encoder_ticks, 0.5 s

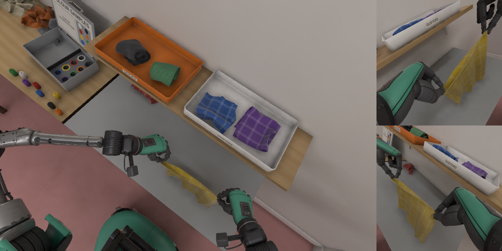R joints 69 66 -45 126 82 -63 34, 470 -123 277, -1 33 -94, 89 43 15, 0, tips 15 40 125, 17 51 125, 6 45 63, -10 43 56, -22 42 51. L joints 133 69 -122 127 87 -37 41, 466 117 235, -1 -33 -94, -90 42 -13, 0, tips 16 -40 123, 16 -54 124, 7 -45 63, -10 -43 56, -22 -42 51. Torso joints 220. Base. Camera 322 3 978, 38 15 -91, 58 -81 11
2830,2798,1535,3476,2977,1331,2438,0,15,40,125,17,51,125,6,45,63,-10,43,56,-22,42,51,3560,2837,659,3498,3035,1631,2518,0,16,-40,123,16,-54,124,7,-45,63,-10,-43,56,-22,-42,51,220,0,0,2048

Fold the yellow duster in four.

2779,2791,1520,3444,2923,1422,2403,0,19,72,110,23,21,110,6,44,63,-11,42,57,-22,42,51,3499,2814,646,3461,2931,1722,2556,0,19,-63,112,21,-30,112,7,-45,63,-10,-43,57,-21,-42,52,220,0,0,2048
